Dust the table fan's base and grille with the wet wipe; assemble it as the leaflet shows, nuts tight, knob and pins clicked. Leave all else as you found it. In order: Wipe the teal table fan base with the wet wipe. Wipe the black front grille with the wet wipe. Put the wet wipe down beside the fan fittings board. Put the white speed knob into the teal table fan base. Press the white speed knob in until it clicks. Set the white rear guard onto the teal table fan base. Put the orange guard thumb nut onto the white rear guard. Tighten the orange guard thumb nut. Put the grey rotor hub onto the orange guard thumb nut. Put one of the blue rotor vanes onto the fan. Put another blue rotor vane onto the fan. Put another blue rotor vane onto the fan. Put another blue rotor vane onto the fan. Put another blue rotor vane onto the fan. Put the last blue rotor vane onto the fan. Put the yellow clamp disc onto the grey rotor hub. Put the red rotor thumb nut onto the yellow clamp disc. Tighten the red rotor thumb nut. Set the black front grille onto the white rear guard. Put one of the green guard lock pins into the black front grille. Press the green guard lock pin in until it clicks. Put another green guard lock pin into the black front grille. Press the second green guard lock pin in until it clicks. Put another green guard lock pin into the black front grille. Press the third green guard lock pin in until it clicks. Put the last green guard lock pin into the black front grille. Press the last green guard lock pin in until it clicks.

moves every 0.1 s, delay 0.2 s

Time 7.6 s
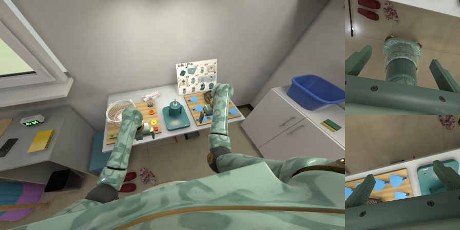C553 R553645349500600500402500478110e539609280 L454653322500600500597500523110e442611251

hold
R500499500
R499495504502499499500
R498488510505498498500e505500503
R497479515508498497500e509500505
R496471520510496496500e511498507
R492464525513494495500e513496510
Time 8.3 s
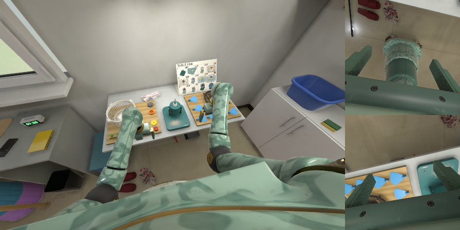C553 R552642352502600504403502477110e540609281 L454653322500600500597500523110e442611251

R488456531516491493500e515495514
R485447535519488489500e515492518
R484437540522485485500e515487524
R482423545526483479500e514480530
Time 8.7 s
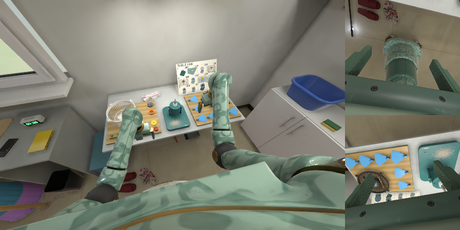C553 R548624364510596526407518469110e547606287 L454653322500600500597500523110e442611251

R481409549529482473500e513473536
R479392550533482468500e513465540
R476379545536482463500e513458540
R472370534538484459500e514453538
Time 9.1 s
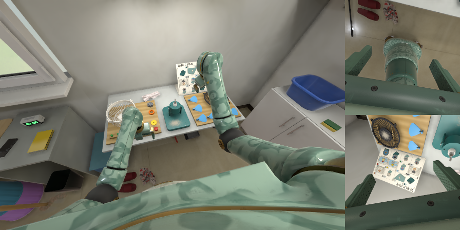C553 R541595381526576559425555462110e551599298 L454653322500600500597500523110e442611251

R467369520539486457500e516450534 L500499499
R462373506538488456500e518447529
R458384494537491456500e520447523
R457400484535494456500e521446518
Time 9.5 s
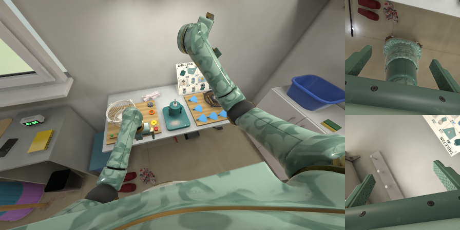C553 R530542396536515592479597493110e557579314 L454653322500600500597500523110e442611251

R457416479532496457500e524448512
R461434478528498459500e523450507
R466449480525500460500e525452502
R472464484521502464500e524458498
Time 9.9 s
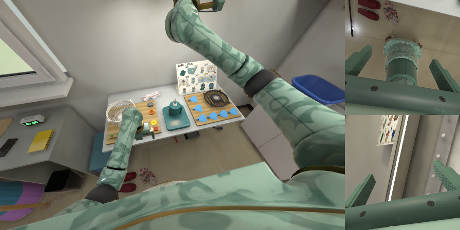C553 R512498391516451586539583540110e565556323 L454653322500600500597500523110e442611251

R479475488517503467500e521464496
R484483492514503471500e519469494
R490490496512504475500e518474493
R495494498509504480500e513479494
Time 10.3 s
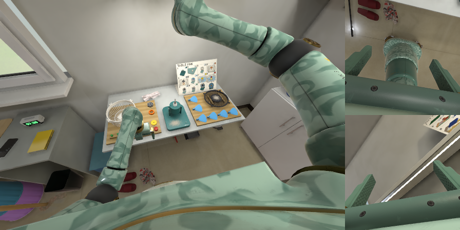C553 R499482384484427566574536557110e574538323 L454653322500600500597500523110e442611251

R497497500506503485500e511483494
R498498500504502490500
R500499500502501494500
hold
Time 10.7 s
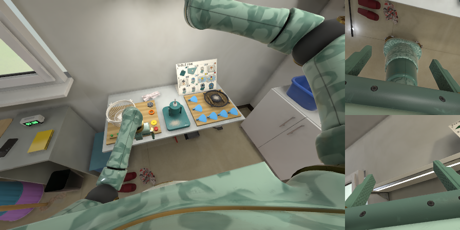C553 R496479383463427557583502555110e580528320 L454653322500600500597500523110e442611251

hold
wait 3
R499499499
hold
hold
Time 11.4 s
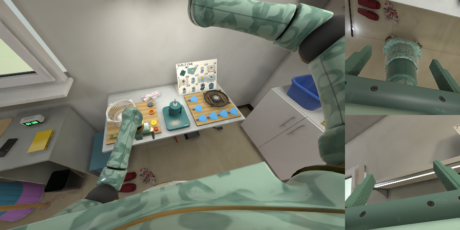C553 R496479383461427557584498555110e581527319 L454653322500600500597500523110e442611251

R500499499
hold
R498500499500501498500
R495502499501501495500
R492505498502501491500
R489507498502501488500
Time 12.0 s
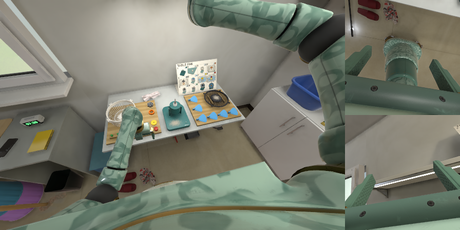C553 R495479383460428557584497554110e581527319 L454653322500600500597500523110e442611251

R487509498503501484500
R485513498503501481500e505498498
R483517498504501477500e506501498
R483522498505501474500e506497497
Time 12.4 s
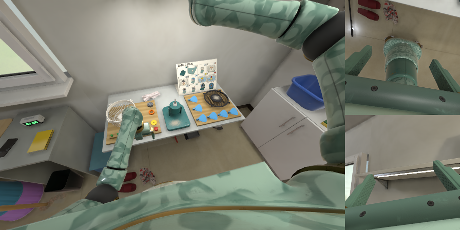C553 R491482383450434555583481553110e582525319 L454653322500600500597500523110e442611251

R483528497505500472500e507496496
R485531495506499470500e508497496
R488537494507498468500e508497496
R492542493507497466500e509496495
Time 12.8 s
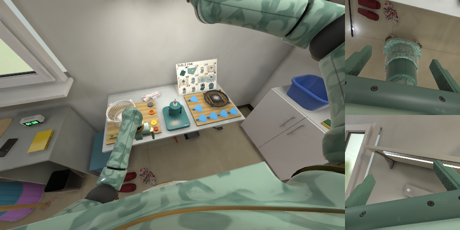C553 R484491382429453553571449549110e584525317 L454653322500600500597500523110e442611251

R496547492507496464500
R502549490508494464500
R509552488508492463500e509498495
R517553487507490463500e510497494
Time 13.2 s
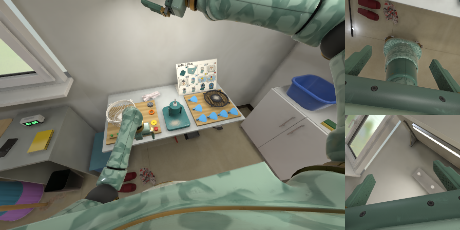C553 R480509380412488547535417544110e588523315 L454653321500600500597500523110e442611251

R524552485507488463500e509496494
R531551484507487463500e509497494
R537549482506485464500e508495494
R542544482505484465500e508496494
